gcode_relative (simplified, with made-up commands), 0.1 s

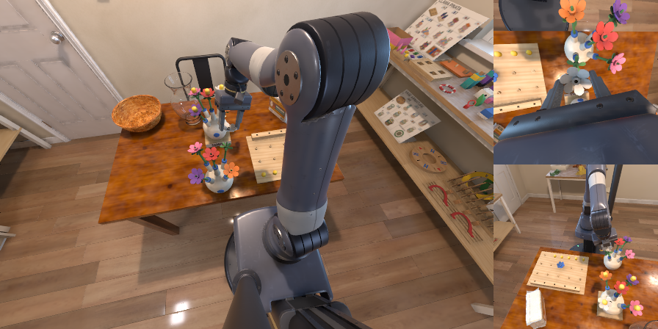R 434 151 298, -26 24 -93, -27 91 31, 52. Base. Head -8 60. Camera 7 145 745, 50 -7 -86, -13 -99 0

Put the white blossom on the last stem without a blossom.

G91 G1 X-2.9 Y2.6 Z-10.5 A0.0 B0.0 C0.0 S44.6
